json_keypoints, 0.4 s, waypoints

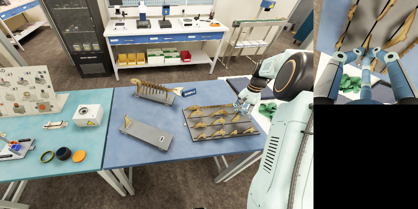R 452 -327 104, -9 1 -100, 100 -3 -9, 2, tips 0 -10 148, 7 5 146, -7 5 146. Base. Camera 52 199 662, 68 -10 -73, -14 -99 0
{"arm": {"points": [463.3, -328.2, 223.8, 441.4, -326.9, 105.3, 463.6, -327.5, 103.2], "thumb": [0.0, -10.0, 147.6], "index": [6.7, 5.1, 146.0], "middle": [-7.2, 5.3, 145.8]}, "base": [0.0, 0.0, 0.000]}

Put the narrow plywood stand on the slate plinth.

{"arm": {"points": [461.6, -303.1, 278.2, 440.9, -303.0, 159.6, 460.8, -302.4, 157.8], "thumb": [0.0, -1.7, 143.8], "index": [4.3, -0.7, 143.6], "middle": [-4.5, -1.5, 143.1]}, "base": [-0.2, 0.0, 0.000]}
